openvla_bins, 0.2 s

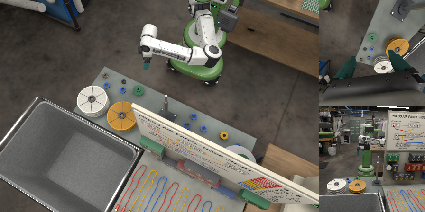R -87 -266 1394, -16 44 88, 15 90 -42, 94. Base. Camera 1548, -1 -37 -93

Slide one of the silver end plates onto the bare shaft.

137 153 144 114 141 162 255 128 128 128
